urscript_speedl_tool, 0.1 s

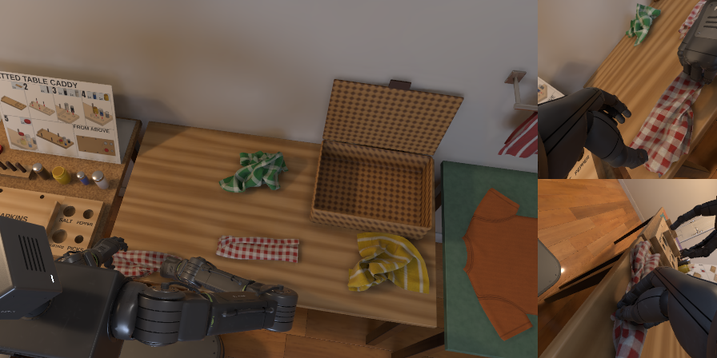R -290 1406 377, 3 97 25, -99 -1 15, 0, tips 13 35 106, 17 47 107, 3 42 107, -10 39 102, -23 40 92. L -451 1319 400, 0 100 0, -41 1 -91, 49, tips 13 -9 104, 17 -70 105, 3 -70 106, -10 -70 102, -23 -72 92. Base. Camera 1420, 1 89 45, 100 -1 0

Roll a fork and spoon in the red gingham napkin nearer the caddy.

speedl(in_tool([0.000, 0.000, 0.000, 0.00, 0.00, 0.00]), a=5) # right
rq_move(255) # right
set_thumb([0.000, 0.000, 0.000]) # right
set_index([0.001, 0.019, 0.001]) # right
set_middle([0.000, 0.000, 0.000]) # right
set_ring([0.000, 0.000, 0.000]) # right
set_little([0.000, 0.000, 0.000]) # right
speedl(in_tool([0.000, 0.000, 0.000, 0.00, 0.00, 0.00]), a=5) # left
rq_move(100) # left
set_thumb([0.000, 0.000, 0.000]) # left
set_index([0.000, 0.000, 0.000]) # left
set_middle([0.000, 0.000, 0.000]) # left
set_ring([0.000, 0.000, 0.000]) # left
set_little([0.000, 0.000, 0.000]) # left
set_base([0.000, 0.000, 0.00])
